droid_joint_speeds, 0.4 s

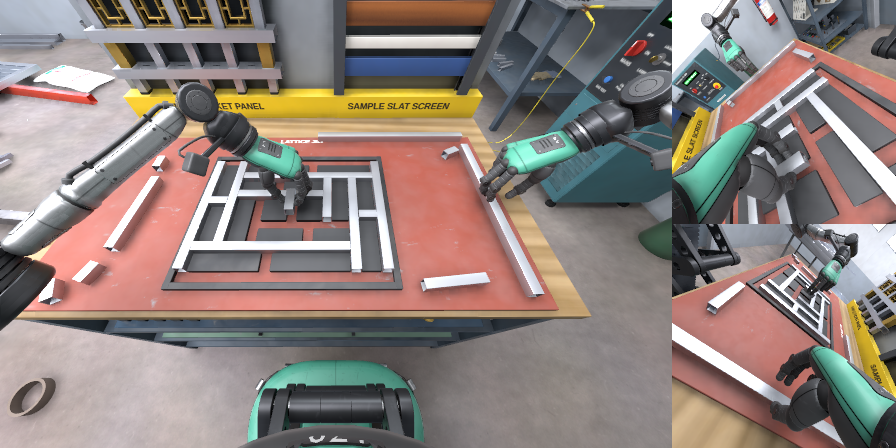R joints 92 71 -83 80 124 -80 -86, 519 -360 55, 0 0 -100, 1 100 0, 29, tips 14 25 124, 24 69 126, 6 70 126, -10 40 66, -21 39 59. L joints 66 44 -50 101 91 -78 -45, 508 100 55, 0 0 -100, -1 100 0, 16, tips 16 -32 124, 24 -63 125, 6 -63 125, -10 -43 55, -22 -42 51. Torso joints 143. Base. Head 0 41. Camera 194 0 426, 55 0 -83, 0 -100 0

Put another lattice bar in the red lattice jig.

[-0.02, -0.02, 0.00, -0.03, 0.00, -0.01, -0.04, 0.69, 0.000, 0.000, 0.000, 0.000, 0.000, 0.000, 0.000, 0.000, 0.000, 0.000, 0.000, 0.000, 0.000, 0.000, 0.000, 0.00, 0.00, 0.00, 0.00, 0.01, -0.01, -0.02, 0.99, 0.000, 0.000, 0.000, 0.000, 0.000, 0.000, 0.000, 0.000, 0.000, 0.000, 0.000, 0.000, 0.000, 0.000, 0.000, 0.000, 0.000, 0.000, 0.000, 0.00, 0.00]
